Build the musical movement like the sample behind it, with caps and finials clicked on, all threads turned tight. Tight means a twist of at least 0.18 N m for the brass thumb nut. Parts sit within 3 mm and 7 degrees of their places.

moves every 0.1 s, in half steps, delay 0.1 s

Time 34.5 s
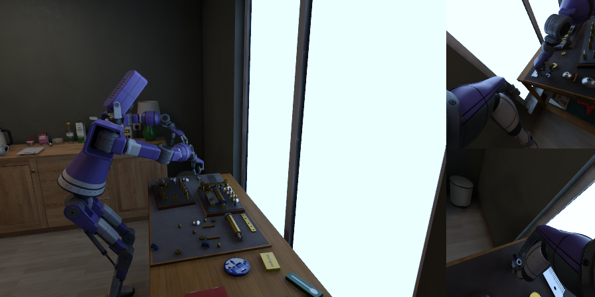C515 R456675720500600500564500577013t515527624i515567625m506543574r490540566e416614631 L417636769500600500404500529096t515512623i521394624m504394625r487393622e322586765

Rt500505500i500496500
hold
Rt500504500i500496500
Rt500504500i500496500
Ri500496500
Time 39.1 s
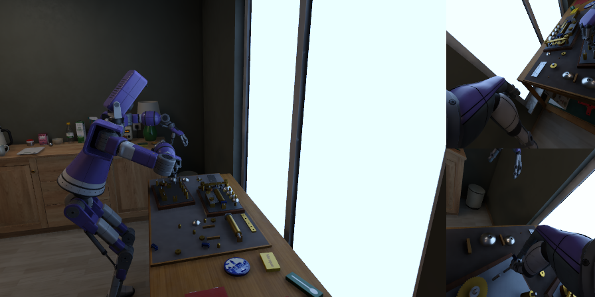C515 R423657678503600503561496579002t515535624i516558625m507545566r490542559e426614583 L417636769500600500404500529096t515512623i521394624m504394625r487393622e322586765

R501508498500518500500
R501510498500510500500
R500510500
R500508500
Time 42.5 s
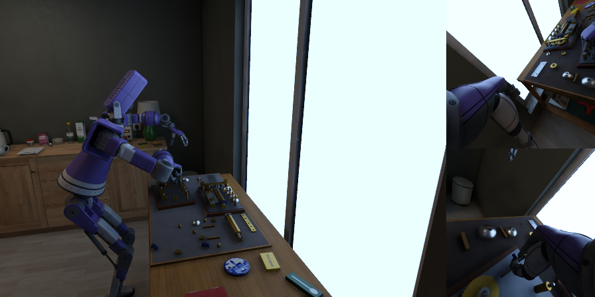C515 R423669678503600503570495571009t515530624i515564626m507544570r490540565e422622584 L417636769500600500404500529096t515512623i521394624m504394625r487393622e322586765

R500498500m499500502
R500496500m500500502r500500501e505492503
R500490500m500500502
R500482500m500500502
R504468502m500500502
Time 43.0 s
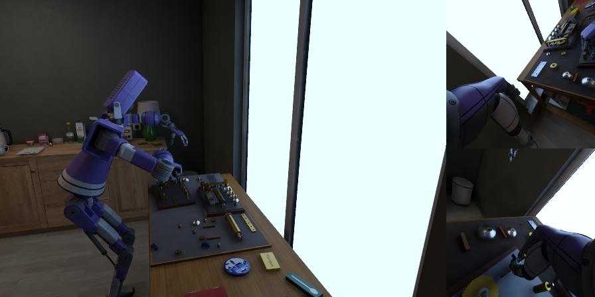C515 R423668678503600503570495571009t515530624i515564626m506543572r490540566e423621585 L417636769500600500404500529096t515512623i521394624m504394625r487393622e322586765

R509458504t500498500i500502500
R521454512t500495500i500504500
R534460522497502501500
R553474533e513472530
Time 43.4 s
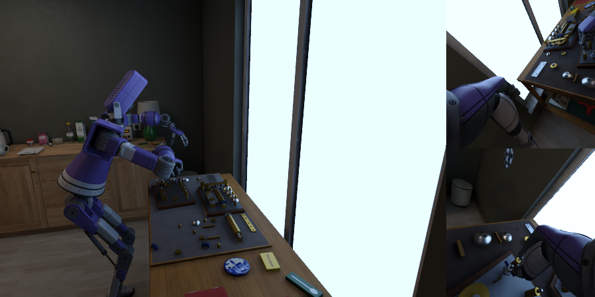C515 R425660679503600503570495571011t515528624i515565626m506543574r490540566e425617586 L417636769500600500404500529096t515512623i521394624m504394625r487393622e322586765

R568494543499502502500e510478535
R578510547499502502500e506488540
R579522548499502502500e501496547
R579532548499502502500
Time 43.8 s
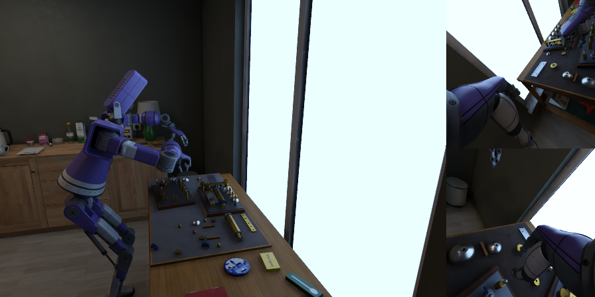C515 R439658688502600501571498570015t515525624i515568626m506543574r490540566e427612594 L417636769500600500404500529096t515512623i521394624m504394625r487393622e322586765

R576538546499502502500
R564536538
R550530530500502500500
R533524520
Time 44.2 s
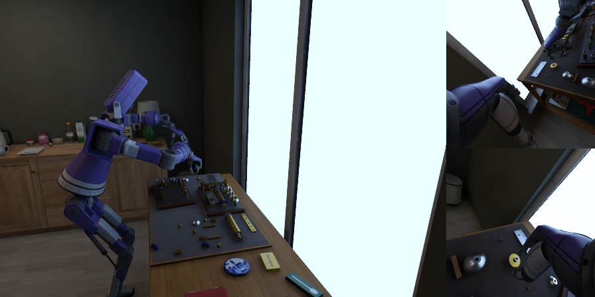C515 R455665697500600500572500569015t515525624i515568626m506543574r490540566e426613605 L417636769500600500404500529096t515512623i521394624m504394625r487393622e322586765

R519516511
R508508506
hold
R500500500
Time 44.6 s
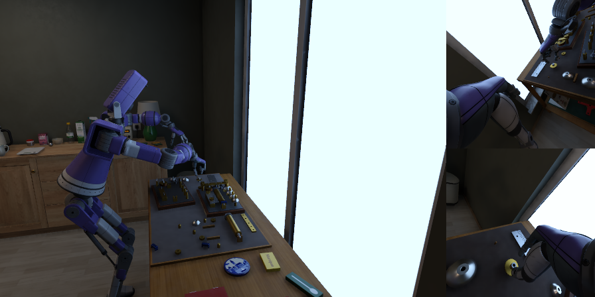C515 R460669700500600500573500569015t515525624i515568626m506543574r490540566e425614610 L417636769500600500404500529096t515512623i521394624m504394625r487393622e322586765

hold
hold
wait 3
R500508500
R503516499
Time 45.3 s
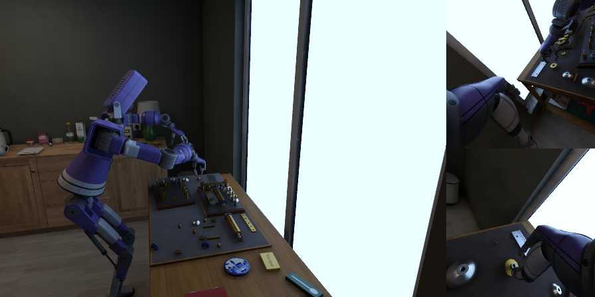C515 R460669700500600500573500569015t515525624i515568626m506543574r490540566e425614610 L417636769500600500404500529096t515512623i521394624m504394625r487393622e322586765

R502524501
R502528501
R500524500
R500514500
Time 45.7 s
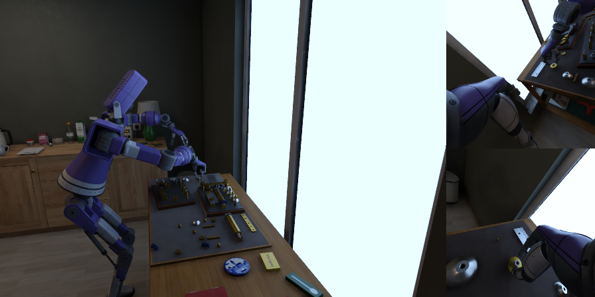C515 R461674700500600500573500569015t515525624i515568626m506543574r490540566e423616611 L417636769500600500404500529096t515512623i521394624m504394625r487393622e322586765

R500508500
hold
hold
Rt500504500i500496500
Rt500506500i500494500
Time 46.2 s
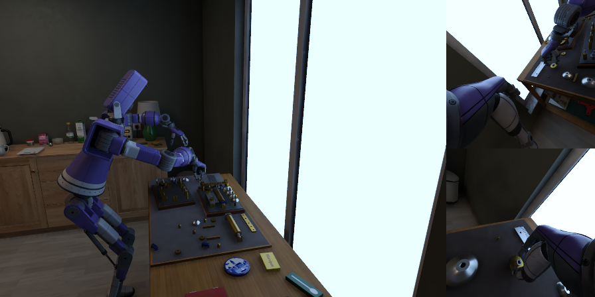C515 R461675700500600500573500569015t515525624i515568626m506543574r490540566e423617611 L417636769500600500404500529096t515512623i521394624m504394625r487393622e322586765

Ri500494500
Rt499505500i500494500
Rt500504500i501494500
Rt500504500i501494500
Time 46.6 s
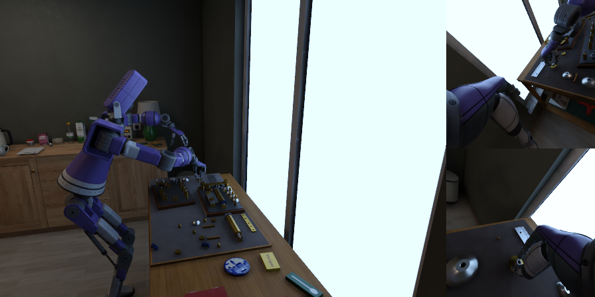C515 R461675700500600500573500569005t515532624i516560626m506543574r490540566e423617611 L417636769500600500404500529096t515512623i521394624m504394625r487393622e322586765

Rt500505500i501493500
Rt500502499i500496499
Rt501508497i501491496m500500498r500500498
Rt502513495i502487494m500500497r500500497
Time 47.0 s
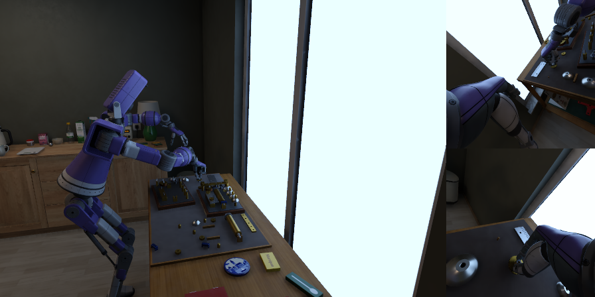C515 R461675700500600500573500569002t515533625i516557626m506543574r490540566e423617611 L417636769500600500404500529096t515512623i521394624m504394625r487393622e322586765

Rt502515495i503486494m500500497
Rt502515495m500500497r500500497
Rm500500497r500500497
Rm500500497
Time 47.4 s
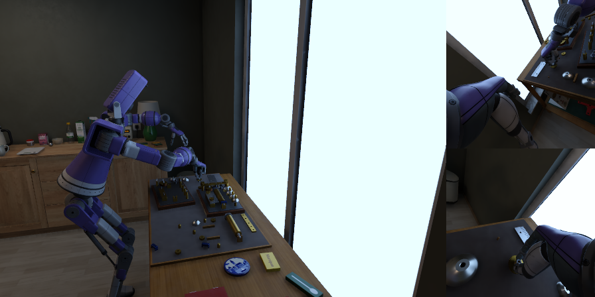C515 R461676700500600500573500569000t515534624i517556625m507544570r490540562e423617611 L417636769500600500404500529096t515512623i521394624m504394625r487393622e322586765

Rm500500497r500501497
hold
R500492500m500500497r500501497e505490498
R498482499
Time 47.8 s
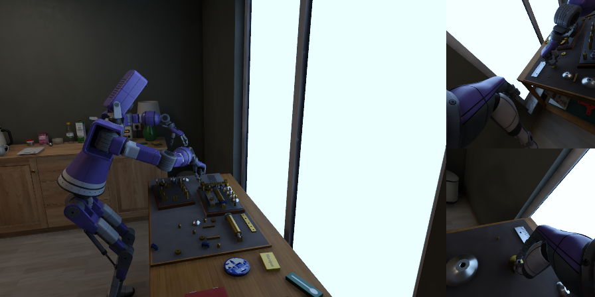C515 R461675700500600500573500569000t515534624i517556625m507544567r490541559e423617611 L417636769500600500404500529096t515512623i521394624m504394625r487393622e322586765

R495468496t503514496m500500497r500501498
R488456492500496500500
R474448486500492500500
R459444479500486500500m500501499r500501499
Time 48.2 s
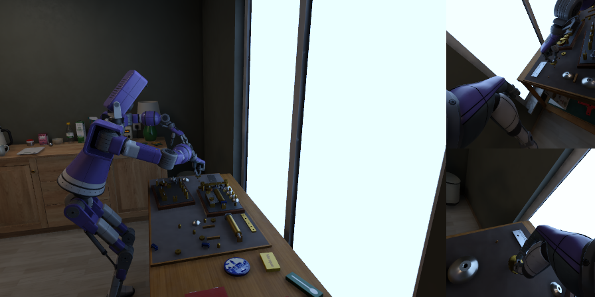C515 R459668699500600500571500570000t515534624i517556625m507544564r490542557e425614609 L417636769500600500404500529096t515512623i521394624m504394625r487393622e322586765

R445446470501482498500e515478449
R433452465501478498500e513478444
R423456458500474500500
R421464457500474500500
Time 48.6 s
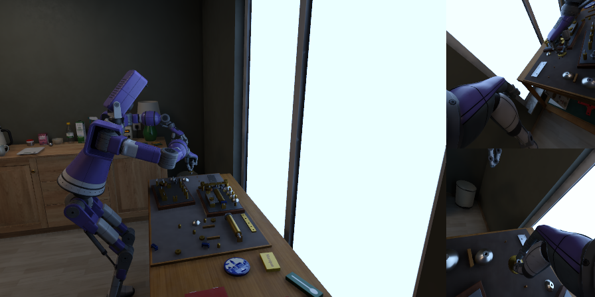C515 R446656692502600501560498580001t515534624i517556625m507545563r490543556e428610598 L417636769500600500404500529096t515512623i521394624m504394625r487393622e322586765

R421472457500474500500
R418482458502472501500t504514495i501487495
R419498456502472501500e496500452
R423510458500474500500e493502457
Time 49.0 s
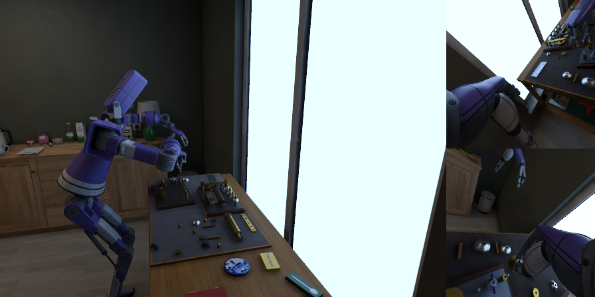C515 R428651683503600503543496590001t515534624i517556625m507545563r490543556e428609586 L417636769500600500404500529096t515512623i521394624m504394625r487393622e322586765

R438518467500480500500e493508468
R455522477499486502500e491512476
R474520486499490502500
R485514493
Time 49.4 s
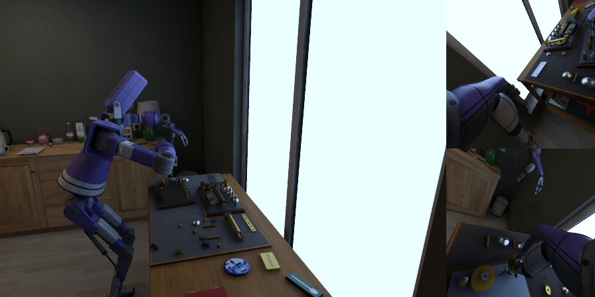C515 R416655676502600503530496595001t517534624i517556625m507545563r490543556e426610578 L417635769501600500404500529096t515512623i521394624m504394625r487393622e322586765

R495510497
hold
hold
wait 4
R500502500499498502500t501514496
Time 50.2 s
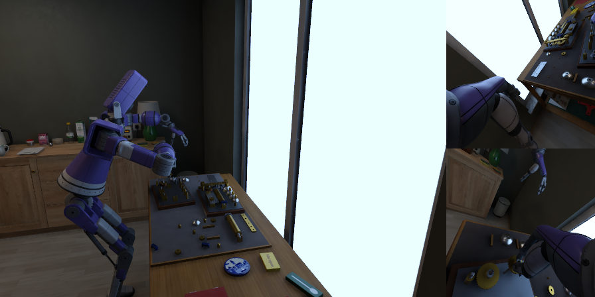C515 R415656676502600503529496596001t517534624i517556625m507545563r490543556e426611577 L417636769500600500404500529096t515512623i521394624m504394625r487393622e322586765

R503506499
R504510500499500502500
R503512499
R500510500
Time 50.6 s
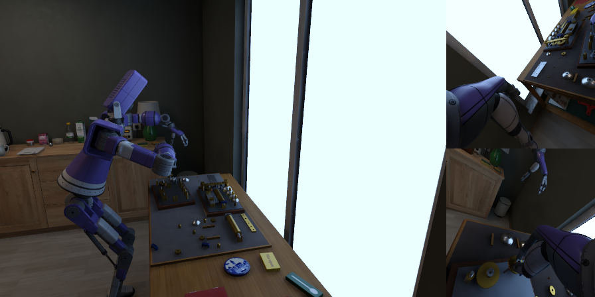C515 R415658676501600503528497596001t516534624i517556625m507545563r490543556e425612577 L417636769500600500404500529096t515512623i521394624m504394625r487393622e322586765

R500508500
hold
hold
hold
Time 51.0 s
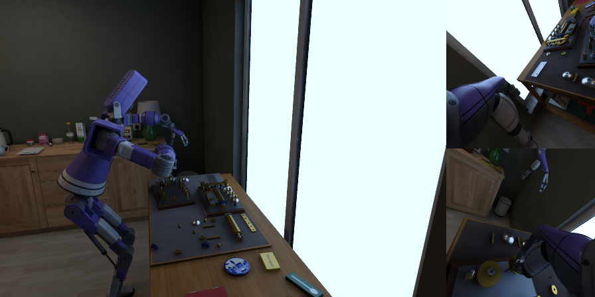C515 R415659676501600503528497596001t516534624i517556625m507545563r490543556e425613577 L417636769500600500404500529096t515512623i521394624m504394625r487393622e322586765

R498506499
R500512500
R500522500
R500530500
R500534500
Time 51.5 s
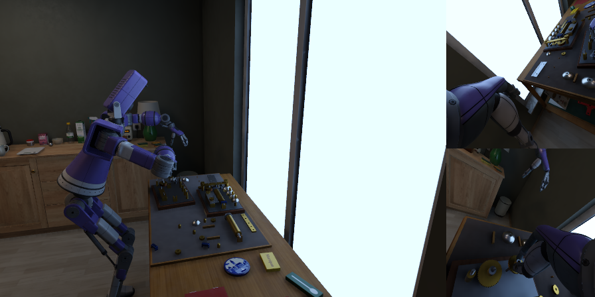C515 R415662676501600503528497596001t516534624i517556625m507545563r490543556e424614577 L417636769500600500404500529096t515512623i521394624m504394625r487393622e322586765

R500530500
R500522500
R500516500
R500508500
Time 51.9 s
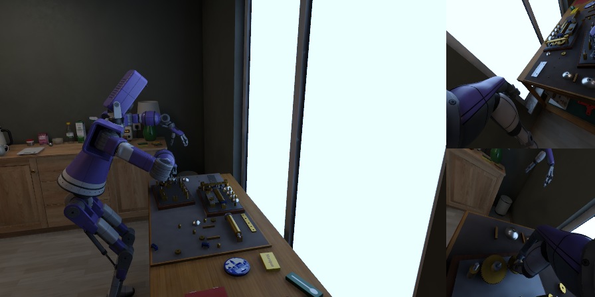C515 R415668675501600503528497596001t516534624i517556625m507545563r490543556e423618577 L417636769500600500404500529096t515512623i521394624m504394625r487393622e322586765

hold
hold
hold
Li501500500r500508501
Li502500500m501500500r500538496
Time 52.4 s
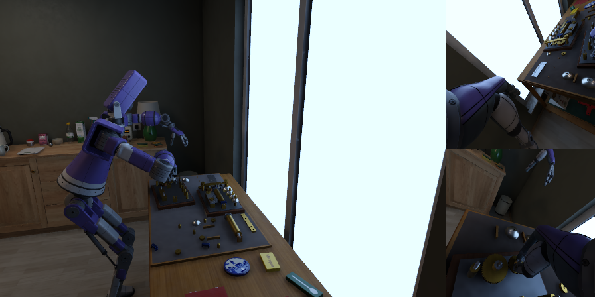C515 R415669676501600503528497596001t516534624i517556625m507545563r490543556e422618577 L417636769500600500404500529096t515512623i521394624m504394625r487393622e322586765

Lm502500500r502563471
Li502500500r502555450
Lr503529453
Lr501505472
